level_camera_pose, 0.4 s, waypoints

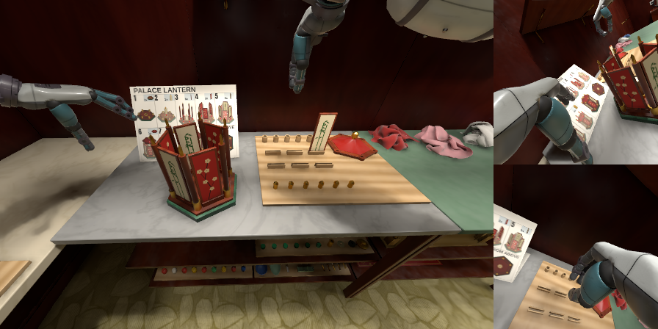R 144 114 509, 0 100 5, 17 -5 98, 19, tips 21 39 153, 33 78 155, 10 78 155. L -408 227 449, 24 94 26, -65 35 -68, 119, tips 22 14 152, 30 -130 154, 6 -130 154. Base. Head -1 39. Camera 433, 0 63 78, 100 0 0
R536529377500600505517495598019t500500500i500500500m500500500 L398557362524594526435535432119t500500500i500500500m500500500 B500500500 E500500

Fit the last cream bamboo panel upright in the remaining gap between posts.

R567537394500600507502493600019
